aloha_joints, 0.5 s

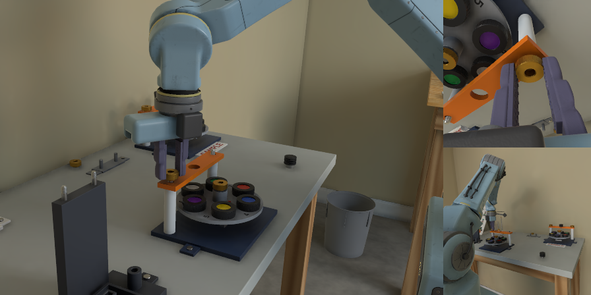R joints -12 44 34 84 -47 71 -116, 548 312 114, 0 0 -100, 51 86 0, 21. Torso joints 506. Base. Camera 224 867 367, 39 -86 -32, -90 -43 5
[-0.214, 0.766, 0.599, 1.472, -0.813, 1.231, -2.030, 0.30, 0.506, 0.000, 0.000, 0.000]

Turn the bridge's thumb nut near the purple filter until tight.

[-0.360, 0.721, 0.377, 1.472, -0.622, 1.172, -1.063, 0.21, 0.506, 0.000, 0.000, 0.000]
